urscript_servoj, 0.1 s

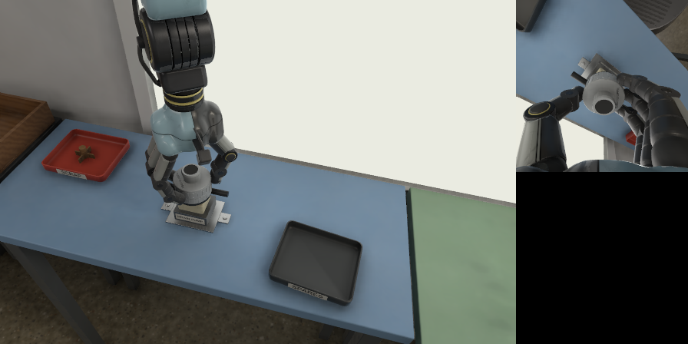R joints 20 65 -2 118 141 4 94, 514 -190 100, 0 0 -100, -24 97 0, 63, tips 0 -41 175, 30 33 177, 0 45 179, -30 33 177. Torso joints 850. Camera 39 -234 605, 69 -11 -72, -11 -99 5
servoj([0.3573, 1.1406, -0.0426, 2.0519, 2.4611, 0.0664, 1.6320])
rq_move(150)
set_thumb([0.000, -0.041, 0.175])
set_index([0.030, 0.033, 0.177])
set_middle([0.000, 0.045, 0.179])
set_ring([-0.030, 0.033, 0.177])
set_torso([0.850])

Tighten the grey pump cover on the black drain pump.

servoj([0.3554, 1.1405, -0.0433, 2.0522, 2.4681, 0.0671, 1.6383])
rq_move(175)
set_thumb([0.000, -0.016, 0.169])
set_index([0.030, 0.026, 0.175])
set_middle([0.000, 0.023, 0.175])
set_ring([-0.030, 0.026, 0.175])
